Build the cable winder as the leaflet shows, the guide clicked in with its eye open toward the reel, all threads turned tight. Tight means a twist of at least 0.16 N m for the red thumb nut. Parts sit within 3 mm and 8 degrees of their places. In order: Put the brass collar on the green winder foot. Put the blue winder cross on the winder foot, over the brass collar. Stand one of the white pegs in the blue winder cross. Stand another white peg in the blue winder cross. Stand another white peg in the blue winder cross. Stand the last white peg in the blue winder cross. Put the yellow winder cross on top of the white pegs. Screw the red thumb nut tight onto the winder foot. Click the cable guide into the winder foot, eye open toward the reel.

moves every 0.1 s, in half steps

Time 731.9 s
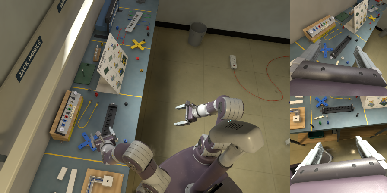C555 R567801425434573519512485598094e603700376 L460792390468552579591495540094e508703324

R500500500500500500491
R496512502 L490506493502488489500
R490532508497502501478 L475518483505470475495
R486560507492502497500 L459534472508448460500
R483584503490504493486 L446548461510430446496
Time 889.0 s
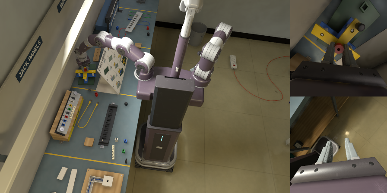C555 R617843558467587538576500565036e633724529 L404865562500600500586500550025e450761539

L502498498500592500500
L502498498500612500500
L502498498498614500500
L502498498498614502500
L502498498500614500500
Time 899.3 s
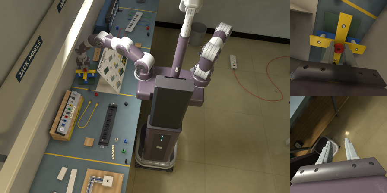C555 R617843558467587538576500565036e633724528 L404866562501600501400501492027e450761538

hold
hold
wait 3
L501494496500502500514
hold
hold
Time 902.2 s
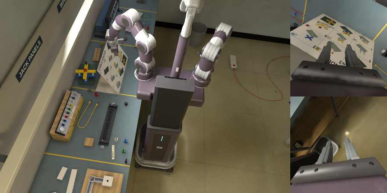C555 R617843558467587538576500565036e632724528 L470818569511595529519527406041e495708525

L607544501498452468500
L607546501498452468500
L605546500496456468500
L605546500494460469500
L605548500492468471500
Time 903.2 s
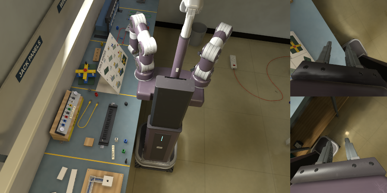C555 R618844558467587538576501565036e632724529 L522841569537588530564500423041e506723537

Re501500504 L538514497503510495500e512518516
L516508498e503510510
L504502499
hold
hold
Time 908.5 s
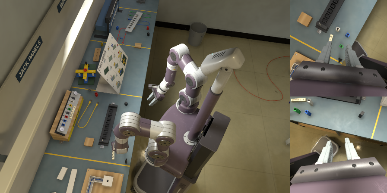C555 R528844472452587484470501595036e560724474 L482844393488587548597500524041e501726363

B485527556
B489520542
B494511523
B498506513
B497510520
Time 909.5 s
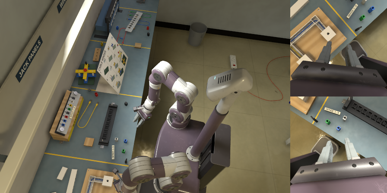C555 R507843428459587471442500581036e537724442 L488844339474586543585499553041e514726317

B492520538
B496510520
hold
hold
hold
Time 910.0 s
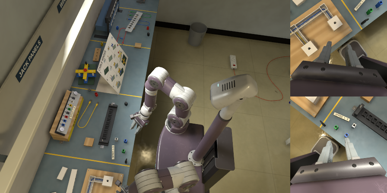C555 R503844419462587468436501577036e533724434 L491844329471587540581500559041e519726308

hold
hold
hold
hold
hold
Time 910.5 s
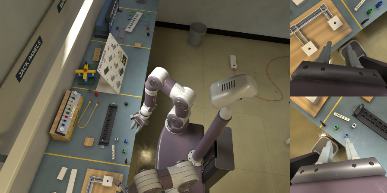C555 R503843419462587468436500577036e533724433 L491844328471587541581500558041e519726308

R497516482502492500500
R492534461504484497497
R486550439505476495500
R482558428507470495497
R481564420509468494500
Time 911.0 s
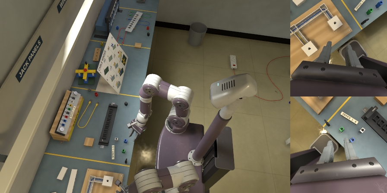C555 R501853408470589466425500566032e524732426 L491844329471587540581500559041e519726308

R481564422509468494500
R484562424507468495500
R485558432506470497500
R487546445504478497500
R492530463504484497500
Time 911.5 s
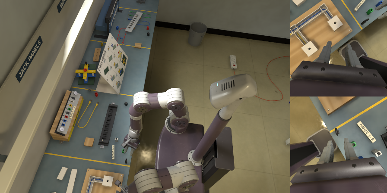C555 R496868390482592465411500546032e513746410 L491844328471587540581500559041e519726308

R497514480
hold
hold
hold
hold
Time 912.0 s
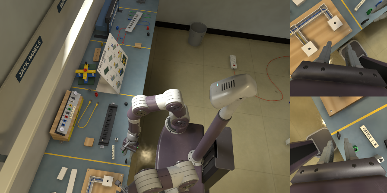C555 R496871387485593466409500542032e512748407 L491844329471587541581500558041e519726308

hold
R494516489
R489534480
R488542478500502500500
R491538481
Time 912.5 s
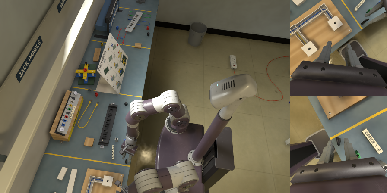C555 R493878383485593466409501542032e510754404 L491844328471587541581500559041e519726308

R494534485
R496530488
R499518494
hold
R502498500500500502500
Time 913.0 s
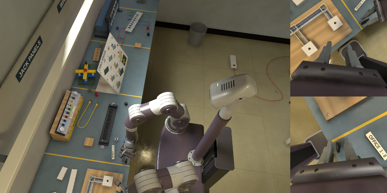C555 R492883381485593466409500542032e509760402 L491844328471587541581500558041e519726308

hold
hold
R500498502500500500468
hold
hold
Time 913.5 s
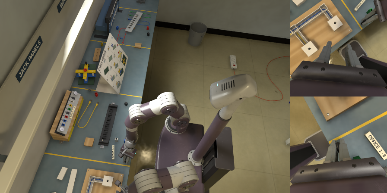C555 R492883381484593466409500542011e509760402 L491844328471587541581500558041e519726308

hold
R502494500
R504474501
R507452507
R514442524496506503500
R525440545494514503500
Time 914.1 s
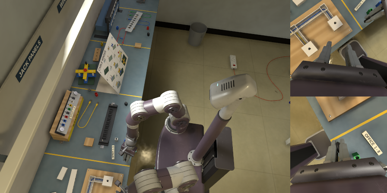C555 R493875383483592466410499544011e512752404 L491844328471587541581500558041e519726308

R536440563490520504500
R542442574490522504500e534450574 Le502500500
R545448580491526506500
R544456582493528505500
R541470577496532503500
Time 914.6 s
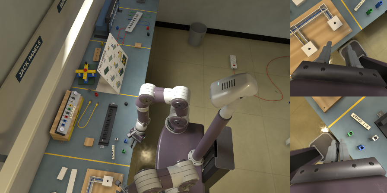C555 R503861402471588463421500561011e522740423 L491844329471587541581500558041e519726308

R535478569498536500500
R535486567500538500500
R535488569500538500500
R536492571500538500500
R536494571500538500500
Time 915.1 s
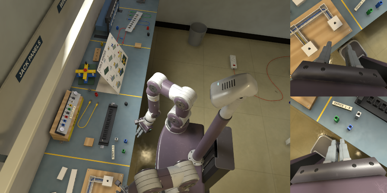C555 R512857420460587473445500584011e534737437 L491844329471587541581500558041e519726308

R536494571502538502500
R536492571502538500500
R536492573500538500500
R536492571500538500500
R535494569500538500500
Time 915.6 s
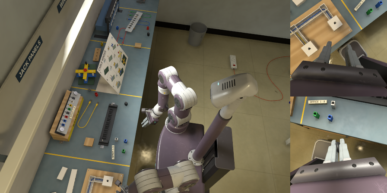C555 R521855438452587488476500597011e548735447 L491844329471587541581500558041e519726308

R532494564500534500500
R526494550500528500500
R518496536500520500500
R509498519
hold
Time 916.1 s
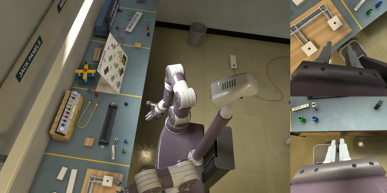C555 R526854450450586498496501600011e556734451 L491844329471587541581500558041e519726308

hold
hold
hold
R502498500 B500499501
B500491510
B501477525
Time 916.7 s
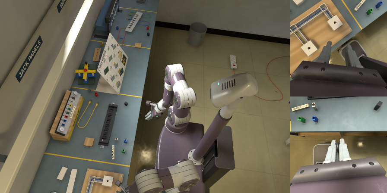C555 R525853450450587497495500600011e555734452 L492844328470587540580499560041e520726308

B502461542
B503449554
B503444560
B503446559
B502453551
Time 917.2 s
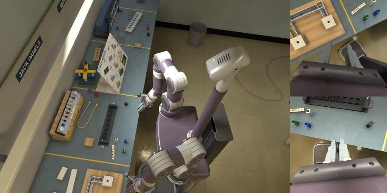C555 R510854467451586487475501597011e540734472 L501844341463587533567500574041e532726324

B501467536
B500484518
B498490512
B494482522
B489467539
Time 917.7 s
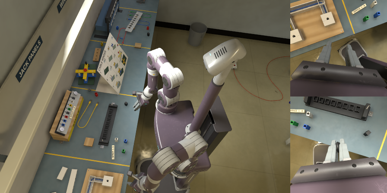C555 R504853469453587484467499594011e532734480 L506845342460586531560499580041e538726332

B485454553
B484447560
B484447561
B486454553
B489467539
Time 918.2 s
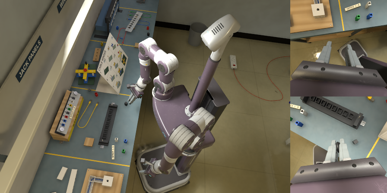C555 R495854483457586474450501587011e520734496 L520843359455587522544500590041e555726352

B494483521
B495491512
B489487520
B479474537
B471462552
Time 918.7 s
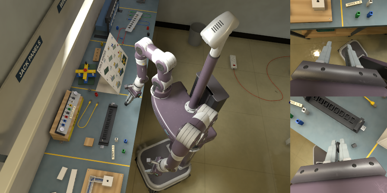C555 R492854482459587472442500582011e516734501 L528845361454587519536499593041e563726361

B467455560
B466455561
B470461553
B478471540
B489485522
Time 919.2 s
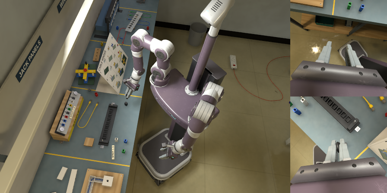C555 R489854494466586463427501569011e509734514 L548843382451587508517500599041e582726385

B493493513
B488489519
B478477535
B468466550
B462460559
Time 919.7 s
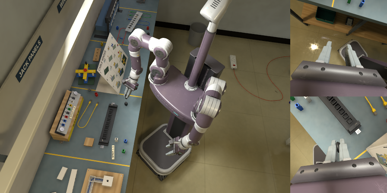C555 R487854495470587460420500560011e505734519 L560844391450587503505499600041e592725398

B461459561
B466463555
B474473541
B485485524
B492493513
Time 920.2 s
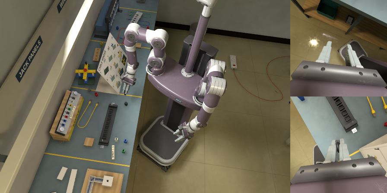C555 R485854502477586455412501547011e499734527 L572844410450587495490500599041e604726423

B488491517
B476482532
B464472547
B458466556
B456464559
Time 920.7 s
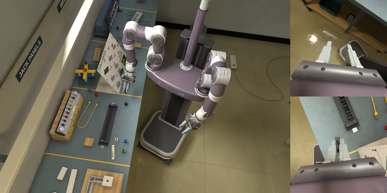C555 R486854507483586452406500534011e495734533 L585844429451587488476500597041e613725444

B459467555
B467474544
B479483529
B491492514
B490494513
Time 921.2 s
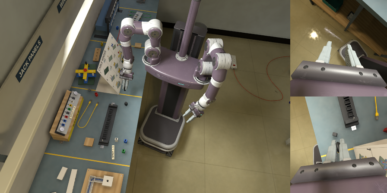C555 R484854511489586451403501522011e491734539 L592844445453587482464500593041e619726466

B478489525
R502498504 B464480543
B455474554
B450471558
B451472557
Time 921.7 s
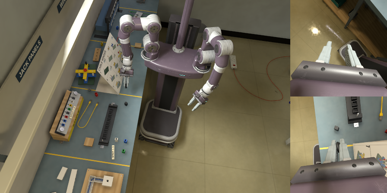C555 R486853517496586450400500508011e488734547 L603844468456587475451500587041e626725494

B459477549
B471483536
B485492519
hold
hold
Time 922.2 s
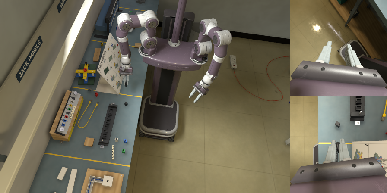C555 R486854521502586450400500497011e485734550 L607844485459587471442500581041e628726513

hold
hold
hold
hold
hold
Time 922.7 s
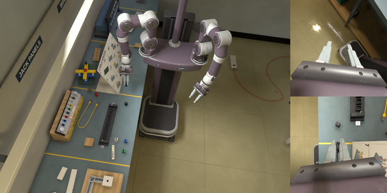C555 R486854521502586450400500497011e485734550 L607844485459587471442500581041e628726513

hold
R486480512500508500500
R468458530502516500500
R453438544502524500500
R446428551502528500500
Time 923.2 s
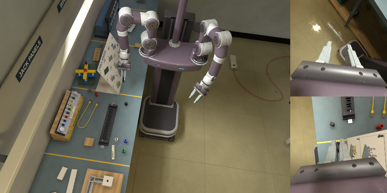C555 R479844528496587451400501509011e486727556 L607844485459587471442500581041e628726513

R440420554504530499500
R438418555504530499500
R436418555504530499500
R434422555502532500500
R430424558502532500500e541452516
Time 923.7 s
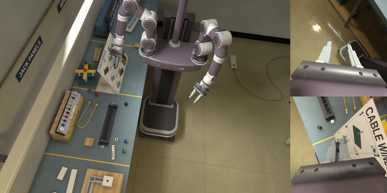C555 R463824542483588455407501536011e493708564 L607844485459587471442500581041e628726513

R429428562504532499500
R424436565504534499500
R420446568504538499500
R412462571504538497500
R409476574506538497500
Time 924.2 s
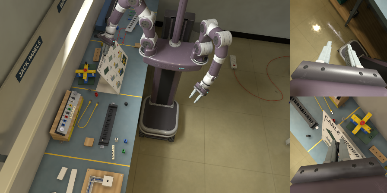C555 R443811559473590465422501562011e498701568 L608844485459587471442500581041e628726513

R409498576506540497500
R411518575504540499500
R417540572504538499500
R422554570504536499500
R431568564504534499500
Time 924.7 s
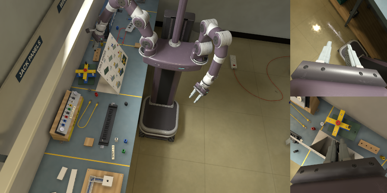C555 R421820578467591477446501584011e483709575 L607844485459587471442500581041e628726513

R439578561504532499500
R448586555504530499500
R454592552502530500500
R462594551502528500500
R465598548502528500500
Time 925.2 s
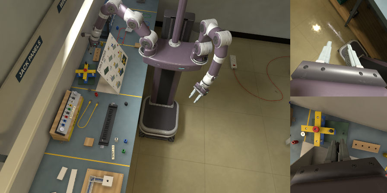C555 R409843592464593487469501595011e466728584 L607844485459587471442500581041e628726513

R471600547502528500500
R477600544502526500500
R481596544502526502500
R484592541502524502500
R489574532502520502500
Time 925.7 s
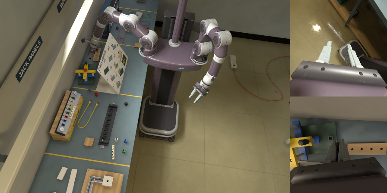C555 R404869602463593496491500600011e457751590 L607844485459587471442500581041e628726513

R493550521502514500500
R498524511500508500500
hold
hold
R502498498
